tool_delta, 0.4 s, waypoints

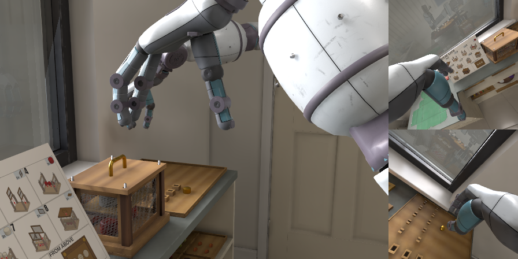R -176 326 1494, 5 100 3, -95 4 30, 29, tips 21 33 153, 33 83 154, 9 83 154. L -25 132 664, 0 100 -1, 94 0 -33, 119, tips 21 14 152, 30 -130 154, 6 -130 154. Base. Camera 543, 0 23 97, 100 0 0

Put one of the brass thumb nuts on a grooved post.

R459517604500504495502t500500500i500501500m500501500 L500499500500500500500 B500500500
